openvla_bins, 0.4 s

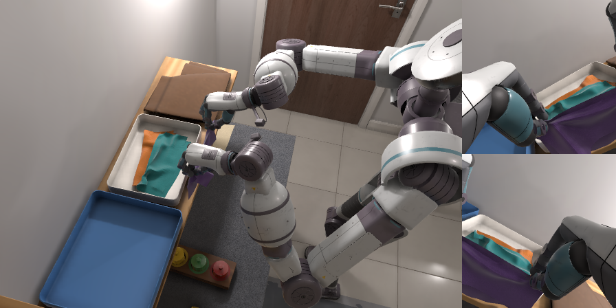R -74 -99 1328, -39 51 76, -90 -40 -19, 0, tips 21 41 153, 29 57 153, 7 56 152. L -119 45 1220, -36 41 84, 90 40 19, 0, tips 21 -41 152, 29 -58 153, 7 -55 151. Base. Camera 1522, 4 -58 -82

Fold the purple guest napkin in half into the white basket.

101 126 136 128 128 128 0 128 128 128 128 128 128 128 128 128 101 125 136 128 128 128 0 128 128 128 128 128 128 128 128 128 128 128 128
